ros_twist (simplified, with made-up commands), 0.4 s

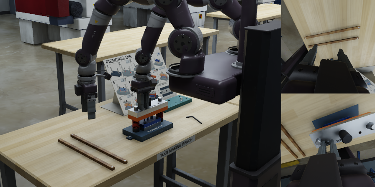R 358 86 141, 0 -1 -100, -13 -99 1, 16. L 389 359 184, 1 0 -100, 93 -37 1, 70. Base. Camera -702 1198 736, 66 -68 -33, -72 -69 0

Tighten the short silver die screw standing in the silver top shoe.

right_twist: {linear: {x: 0.004, y: -0.010, z: 0.002}, angular: {x: 0.00, y: 0.00, z: 2.23}}
right_gripper: {position: 0.016}
left_twist: {linear: {x: 0.000, y: 0.000, z: 0.000}, angular: {x: 0.00, y: 0.00, z: 0.00}}
left_gripper: {position: 0.070}
cmd_vel: {linear: {x: 0.000, y: 0.000}, angular: {z: 0.000}}
